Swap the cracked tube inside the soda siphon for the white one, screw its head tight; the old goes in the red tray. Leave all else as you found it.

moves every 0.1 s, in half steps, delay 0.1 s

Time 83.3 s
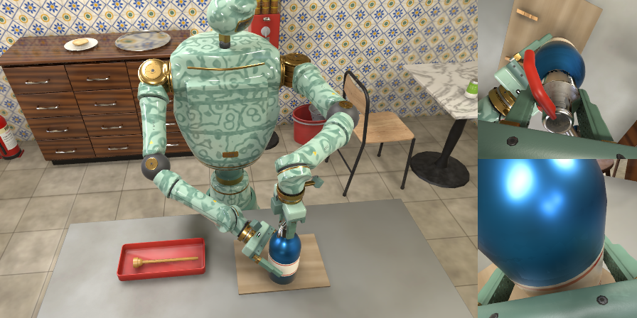C540 R535729407581538455452500412091e431686467 L529694408499600500505500400045e573643466

L503500502501608498500
L503500502501608498500
L503500502501606498500
L502500501501606498500
L502500501501608498500
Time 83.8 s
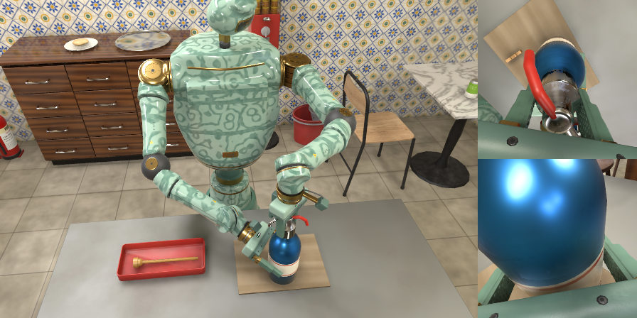C540 R535729406581538455452500413091e431686467 L529694408499600500421499438045e572648466

L502500501502608497500
L502500501502606497500
L500500500502598497500
L500500500501584498500
L500500500501566498500
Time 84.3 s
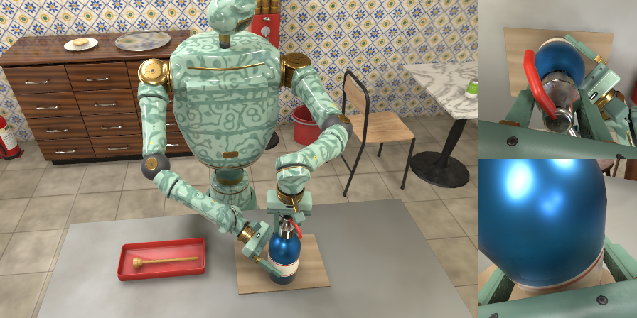C540 R535729406581537455451501413091e431686467 L529694408499600500402499518045e570652466

L500500500499550497500
L500500500499538497500
L499498502499530497500
L499498502499522497500
L499498502501514498500
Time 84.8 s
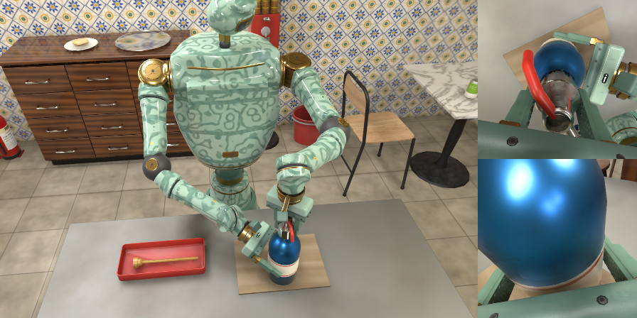C540 R534729406580537453449500414091e431688469 L530694408499600500417500556045e570655466

hold
hold
R502500505499494502519 L499498502501506498540
L499498502501506498540
L499498502501504498537
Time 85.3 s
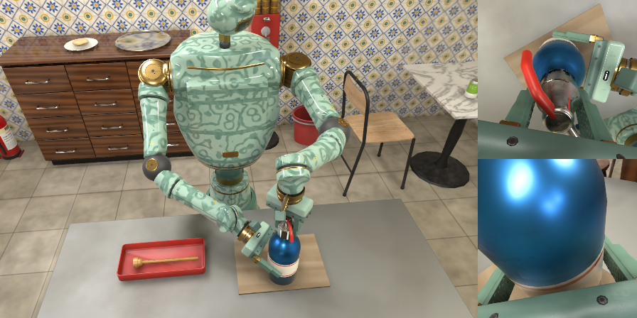C540 R534729406580537453450500414106e431688468 L529694408500600500420500560068e569655466

L500500500
R498496503 L500498500
R494494506 L499490502
R488492509 L499480502
R475486516 L502460501
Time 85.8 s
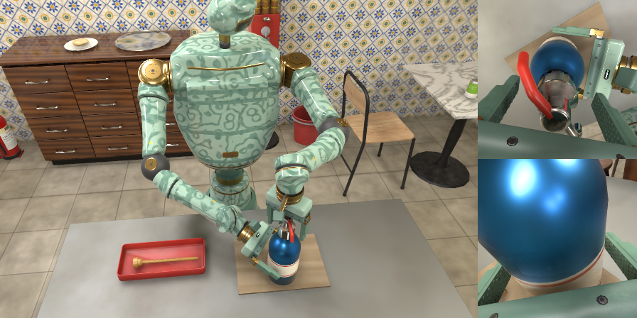C540 R534729407581538455451500413110e429687468 L529693408500600500421500561090e569653466

R460482523 L501442503497498501500
R444474530 L499428506495496502500
R434468536e419518526 L499424511491492504500
R430466539e418520532 L501430519484486505500
R433468538e424514533 L503444527475480507500
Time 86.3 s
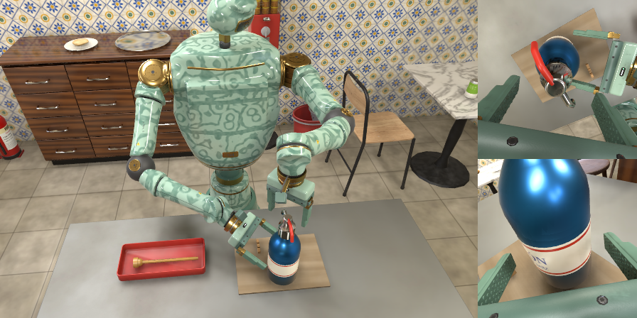C540 R522724413581538455451500413110e415691472 L529679409499600497419501559090e572645466

R442472534 L504456534469474510500
R452476528 L503462536465470513500
R466482520 L503472536469472510500
R477488512 L502476529473476508500
L503484520481484505500
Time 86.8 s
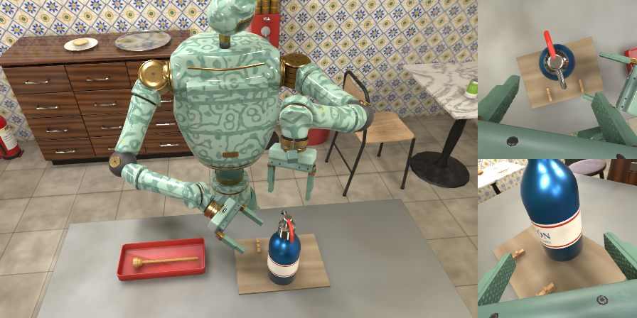C540 R508717421581537455451500413110e398692480 L530667418495594467407507535090e589644473

R496500503 L502490513488490505500
L501494507
hold
R500498500 L499500502500500500500
L500500500
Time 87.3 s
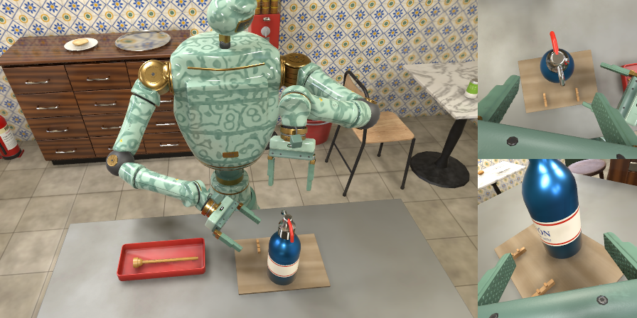C540 R507717422581537455451500413110e398692480 L531665420495591460404507528090e591644475

hold
hold
hold
hold
hold
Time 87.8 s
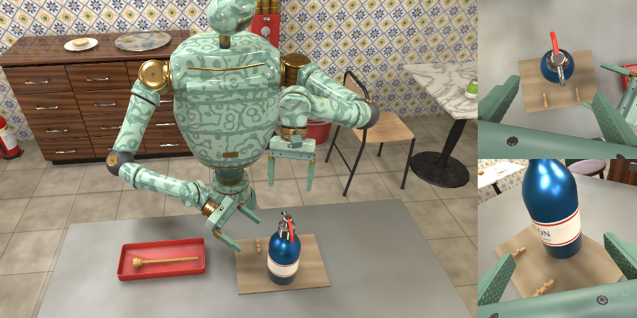C540 R507716422581537455451500413110e398692480 L531665420495591460404507528090e591644475

hold
hold
hold
hold
hold
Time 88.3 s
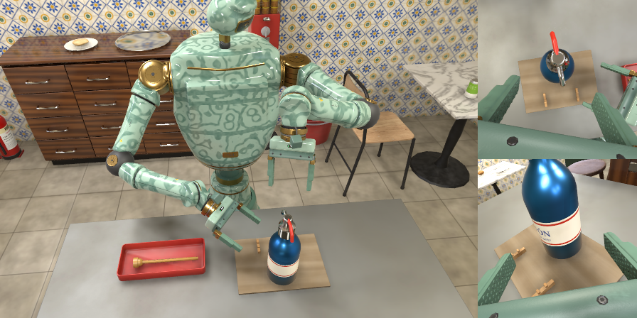C540 R507716422581537455451500413110e398692480 L531665420495591460404507528090e591644475

done
